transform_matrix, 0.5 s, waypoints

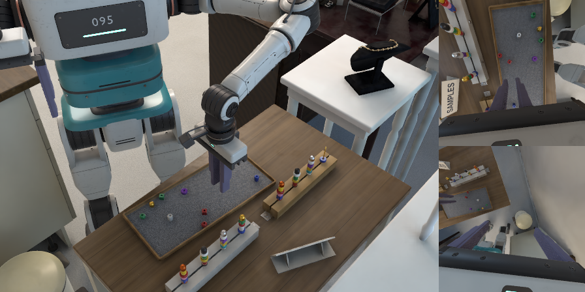R 426 -200 384, 0 0 -100, 0 -100 0, 128. L 453 190 81, 0 0 -100, -92 -40 0, 22. Camera 1153 -35 966, -66 21 -72, 30 95 0
right matrix: 1.000 0.000 0.000 0.426 0.000 -1.000 -0.001 -0.200 0.000 0.001 -1.000 0.384; gripper: 0.128
left matrix: 0.400 -0.916 -0.003 0.453 -0.916 -0.400 0.005 0.190 -0.006 0.001 -1.000 0.081; gripper: 0.022

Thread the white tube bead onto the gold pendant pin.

right matrix: 1.000 -0.001 0.000 0.425 -0.001 -1.000 0.000 -0.200 0.000 0.000 -1.000 0.384
left matrix: 0.755 -0.656 -0.001 0.467 -0.656 -0.755 -0.004 0.057 0.002 0.004 -1.000 0.037
